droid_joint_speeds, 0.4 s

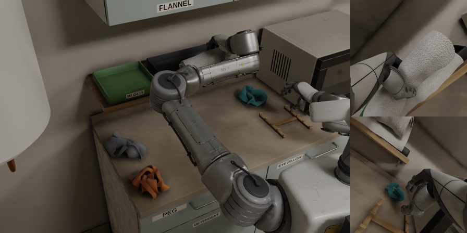R joints 37 61 -45 123 7 -51 68, 690 -223 130, 56 14 -81, 79 19 58, 50, tips 13 18 134, 25 84 135, 7 84 135, -12 84 131. L joints 99 43 -77 97 45 -88 84, 778 77 320, 37 16 -92, -91 -14 -39, 33, tips 13 -18 134, 25 -67 135, 6 -68 135, -12 -72 131. Torso joints 662. Base. Camera -419 521 996, 78 -18 -61, -23 -97 -1

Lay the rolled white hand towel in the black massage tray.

[0.00, 0.00, 0.00, 0.00, 0.00, 0.00, 0.00, 0.52, 0.000, 0.000, 0.000, 0.000, 0.000, 0.000, 0.000, 0.000, 0.000, 0.000, 0.000, 0.000, -0.03, -0.05, -0.01, -0.27, -0.03, 0.20, -0.16, 0.82, 0.000, 0.000, 0.000, 0.000, 0.000, 0.000, 0.000, 0.000, 0.000, 0.000, 0.000, 0.000, 0.000, 0.000, 0.000, 0.000]
